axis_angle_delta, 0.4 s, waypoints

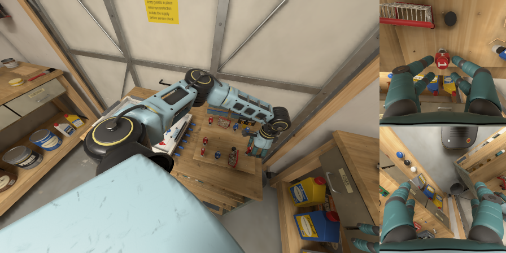R 358 -203 289, 0 0 -100, 0 100 0, 112, tips 19 -66 131, 19 66 131, -19 66 131, -19 -66 131. L 528 122 57, 0 0 -100, 78 62 0, 31, tips 19 23 131, 19 -23 131, -19 -24 131, -19 24 131. Base. Head 53 50. Camera 100 61 601, 38 52 -77, 80 -60 0

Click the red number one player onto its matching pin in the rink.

right position: 0.0 0.0 0.0
left position: 0.0 0.0 -0.3; gripper: 2.2; thumb: 0.0 -0.2 0.0; index: 0.0 0.1 0.0; middle: 0.0 0.9 0.0; ring: 0.0 -0.7 0.0
base: 0.0 0.0 0.0
head: -0.2 0.0
